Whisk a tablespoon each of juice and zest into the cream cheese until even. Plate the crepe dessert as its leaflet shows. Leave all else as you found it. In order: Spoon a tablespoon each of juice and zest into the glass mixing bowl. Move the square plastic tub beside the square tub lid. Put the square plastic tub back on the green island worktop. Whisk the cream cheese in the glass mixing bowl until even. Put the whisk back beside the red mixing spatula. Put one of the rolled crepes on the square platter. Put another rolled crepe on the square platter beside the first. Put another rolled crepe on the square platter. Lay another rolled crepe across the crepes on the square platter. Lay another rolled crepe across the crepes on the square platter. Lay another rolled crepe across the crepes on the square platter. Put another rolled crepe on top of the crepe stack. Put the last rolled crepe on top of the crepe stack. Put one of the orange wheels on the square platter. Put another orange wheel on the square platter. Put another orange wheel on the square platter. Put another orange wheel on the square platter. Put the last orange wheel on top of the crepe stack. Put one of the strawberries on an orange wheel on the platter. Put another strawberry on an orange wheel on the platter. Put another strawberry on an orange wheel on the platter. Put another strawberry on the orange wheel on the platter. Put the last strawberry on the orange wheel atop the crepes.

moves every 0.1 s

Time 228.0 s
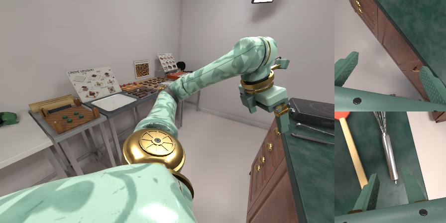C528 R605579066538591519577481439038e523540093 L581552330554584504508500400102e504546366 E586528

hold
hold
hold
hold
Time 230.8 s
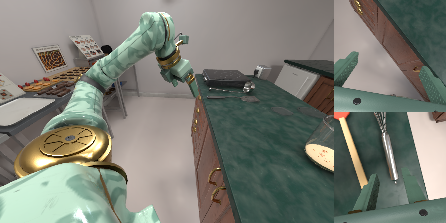C536 R678576154520591537598481493038e595537130 L509549359542584534563500422102e426543345 E552535

E327538
E332537
E344534
E361530
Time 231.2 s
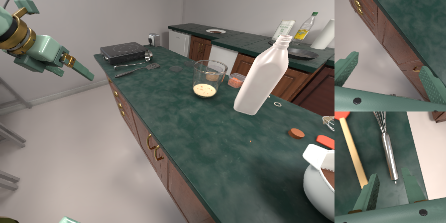C544 R688573275495591542583481552038e635534207 L431546340514584553597500474102e371540279 E515543

E386525
E416518
E449511
hold
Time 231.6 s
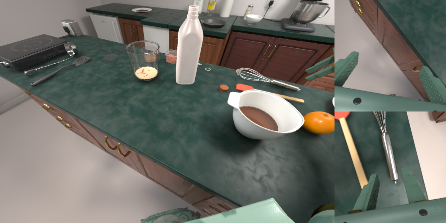C550 R646571357476591535550481585038e631532272 L388544297488584553598500522102e363538216 E488549

hold
hold
hold
hold
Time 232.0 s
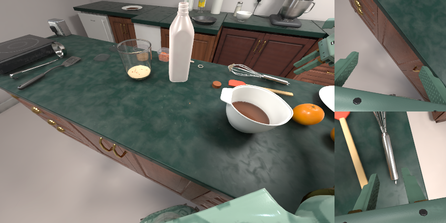C550 R639571365474591533545481587038e628532279 L384544291485584552596500527102e364538208 E485550

hold
hold
hold
hold
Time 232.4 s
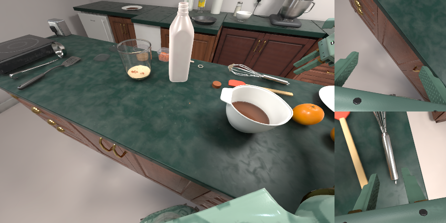C550 R639571365474591533545481587038e628532279 L384544290485584552596500527102e364538208 E485550

hold
R493494493499498499500 L492495489501497501500
R485487485497496497500 L483490477502493502500
R476479475496494495500 L473483463504490503500
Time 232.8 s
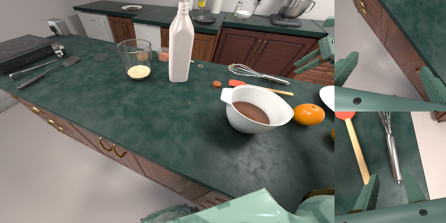C550 R636569362475592531542482589038e629532277 L381542286482583553595501531102e365536202 E485550

R471475470495493494500 L467479456505487503500
R467473469494491493500 L463477451506486504500
R464473470493491493500 L462477450505485504500e523493447
R461473472493491493500 L463477450505485504500
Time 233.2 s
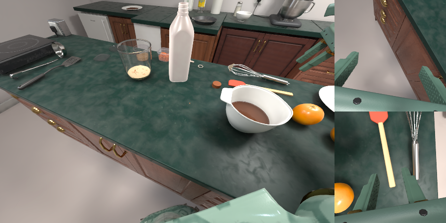C550 R623558351481596522531485594038e632534272 L366533268467577554587502549102e372532179 E485550

R457473474493492493500 L464478453505486504500
R451474477493492493500 L466480455504487504500
R446475481494492494503 L468481457504487503500e516506477
R444475484494492495500 L470481459504488503500
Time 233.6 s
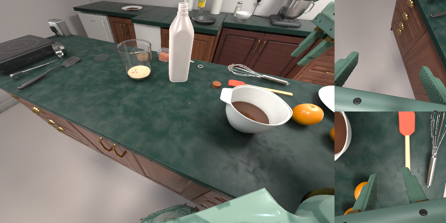C550 R603548342490599512519490598041e630528275 L352525249454572552576502565102e380533166 E485550

R441475485494493495500 L470481459504488504500
R442476486494493494500 L470481460504488504500
R443478487494493495500 L471482461504488503500
R453482489495494496500 L476485468503490503500
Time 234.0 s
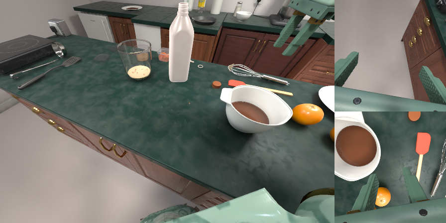C550 R580538336497600504509497600041e622516284 L339517232442567548564500577102e385534160 E485550

R465486491497496497500 L483489475502493502500
R481492495498498499500 L491493486501496501500
R493497498499499500500
hold
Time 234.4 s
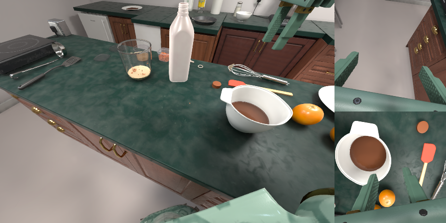C550 R570535334500600500505500600041e617511288 L334515226438565545559500581102e387534159 E485550

L501500501500500501500
Le498503502
L500500499
hold
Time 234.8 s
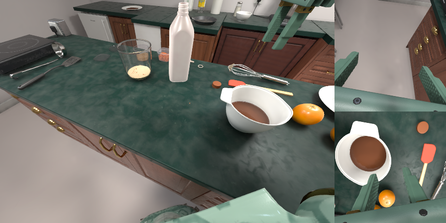C550 R570534334500600500505500600041e617511288 L335514226438564545559500581102e386535159 E485550

hold
hold
hold
hold
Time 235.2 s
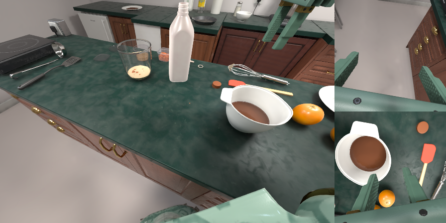C550 R570534334500600500505500600041e617511287 L335514226438564545559500581102e386535159 E485550

L500500500
R500501500
Re501498499 L500500500e500499499
Re502496499 Le500498497
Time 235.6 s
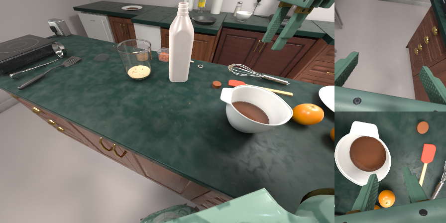C550 R570535334500600500505500600041e617511287 L334515226438564545559500581102e386535159 E485550

Re502494499 Le501496495
Re502494498 Le502496494
R501501500e503493498 L500501500e502495494
Re503492497 Le502494493
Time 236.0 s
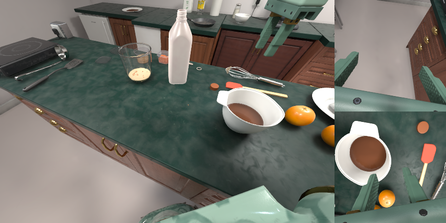C550 R570540336500600500505500600041e617513289 L334520228438564545559500581102e386538159 E485550

Re503490497 Le503493492
Re503490497 Le504492492
Re503490497 Le504492492
Re502489497 L501500500e503493492
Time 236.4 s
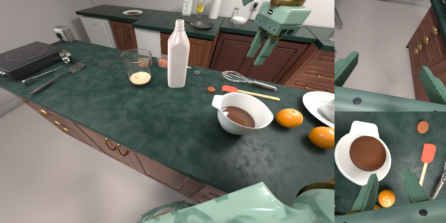C550 R569549340500600500505500600041e617518292 L333529232438564545558500581102e386544160 E485550

Re502488497 L501500499e504491492
Re502488497 Le505491492
Re502489497 Le505491493
Re502489497 Le504492494
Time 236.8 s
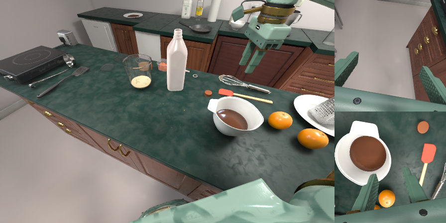C550 R568558344500600500505500600041e617522294 L332537235438564545558500581102e387549160 E485550

R500499500e502488497 Le504491494
Re502487497 L501499499e505491494
R500499499e501488497 L501499499e505492495
R500499499e501492498 Le503494497
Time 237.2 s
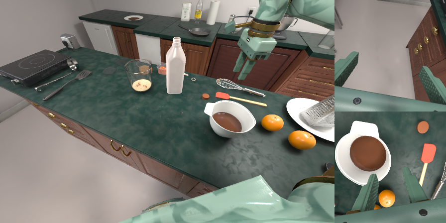C550 R567566346500600500505500600041e617525295 L331546238438564545558500581102e388554160 E485550

Re501497499
hold
hold
hold
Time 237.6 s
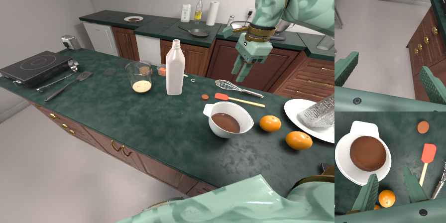C550 R567568347500600500505500600041e617526296 L331548239438564545558500581102e389555161 E485550

hold
hold
hold
hold
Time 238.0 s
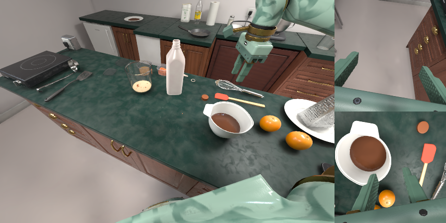C550 R567568347500600500505500600041e617526296 L331548239438564545558500581102e389555161 E485550

hold
B500501501
B502505508
R500499500 B506512520
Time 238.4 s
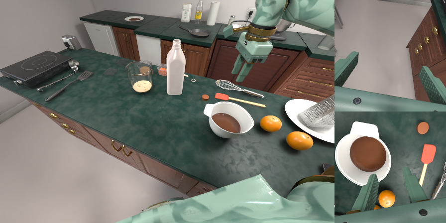C550 R567568347500600500505500600041e616526296 L331548239438564545558500581102e388555160 E485550

B510520535
B513528548
B515534559
B516540567
